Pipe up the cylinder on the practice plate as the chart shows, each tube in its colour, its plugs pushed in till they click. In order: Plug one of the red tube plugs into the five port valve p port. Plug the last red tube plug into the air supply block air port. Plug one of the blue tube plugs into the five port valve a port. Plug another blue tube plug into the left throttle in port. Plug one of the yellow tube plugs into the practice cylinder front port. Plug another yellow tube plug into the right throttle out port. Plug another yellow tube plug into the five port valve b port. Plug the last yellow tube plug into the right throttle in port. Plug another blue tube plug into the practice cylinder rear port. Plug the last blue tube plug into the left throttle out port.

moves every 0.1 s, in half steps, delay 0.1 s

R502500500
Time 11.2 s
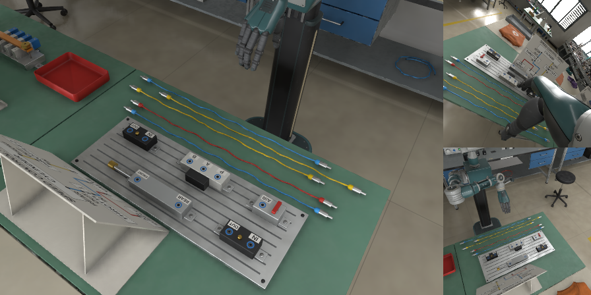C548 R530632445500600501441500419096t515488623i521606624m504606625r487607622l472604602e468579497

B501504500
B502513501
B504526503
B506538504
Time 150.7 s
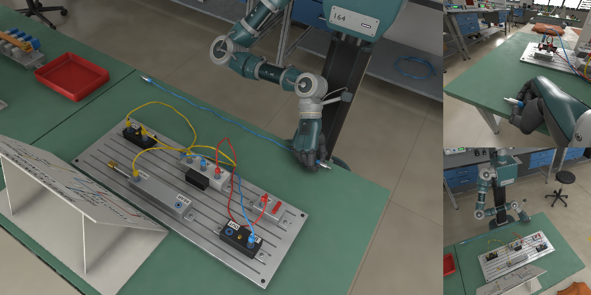C548 R574698410541587473445500417003t518533607i518558608m506543574r490540566l479539559e511670503

Rt502521487i504481486m500500497r500500497l501500497
Rt503523486i505480485m500500497l501500497
Ri505479486m500500497r500500497l501501497
Rt502523486i505478486m500500497r500500497l501500498
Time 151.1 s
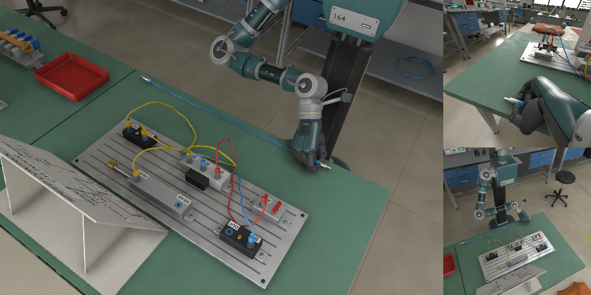C548 R574698410540587473445500417001t519535605i519557606m506543571r490540563l479539556e511670503

Rm500500497r500500497l500500498
Rm500500497r500500497l500500498
hold
R502500502t502520488i504481487m500500497r499501498l500501498
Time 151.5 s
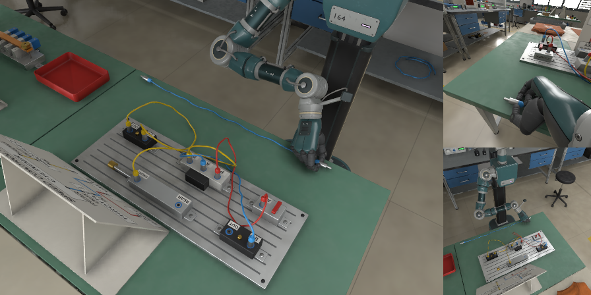C548 R574698410540587473445499417000t519535606i519557607m506543567r491540559l479540554e511670503

R502486502t501517490i503484490m500500497r499501498
R498460500500498502500t501514492i503485491m500501498
R488430496498494506500t501511494i502488493m500501498r500501498l500501499
R474416489495488514500t500506497i500493496m500501498l500501498
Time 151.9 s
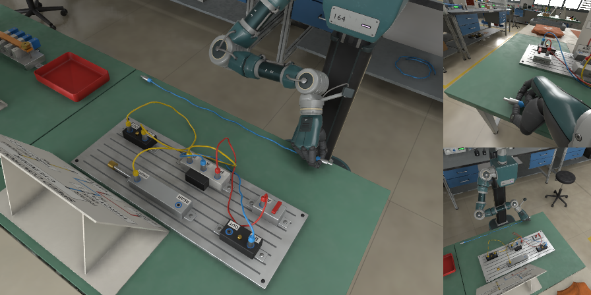C548 R573693410540588473446499416001t518535606i519557607m506544564r490541557l479541552e511669502

R461414480491478528500t500504498i500495498m500501498r500501499e447442466
R449420476487470535500t500504498m500501499r500502499l500501499e439428474
R445432476484466539500e438428490
R441446474484464539500t500504498m500500501
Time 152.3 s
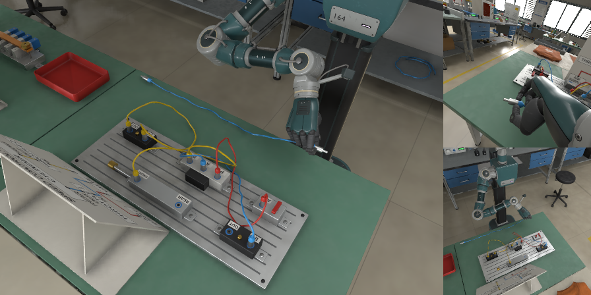C548 R563676406526592472463483409002t518534606i518558608m506545562r490543555l478542550e501658496

R437458471484464539500i501494497l500500501
R433464469482466539500t500505497i501493496
R431470469482466539500t501507497i502492496
R429474469482466539500t501508496i502491495
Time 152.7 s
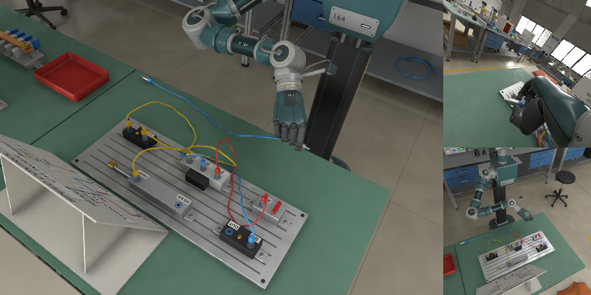C548 R548667399507594466495466406002t518534606i518558608m506545562r490543555l478542551e491645498

R429478467484466539500t501509496
R429482467484466539500t501510495i502490494e471440521
R429484467482466539500e475438517
R427486469482468537500t501511495i501489494
